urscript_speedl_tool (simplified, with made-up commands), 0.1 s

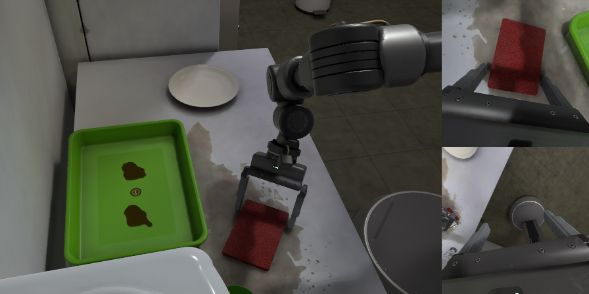R 349 392 994, 0 100 0, 56 0 83, 110. L 120 763 565, -23 81 -54, -92 0 38, 109. Camera 1521, 2 71 71, 100 -3 0

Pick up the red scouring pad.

right: speedl(in_tool([0.000, 0.000, 0.000, 0.00, 0.00, 0.00]), a=5)
right: rq_move(0)
left: speedl(in_tool([-0.001, -0.003, 0.000, 0.00, 0.00, 0.00]), a=5)
left: rq_move(95)
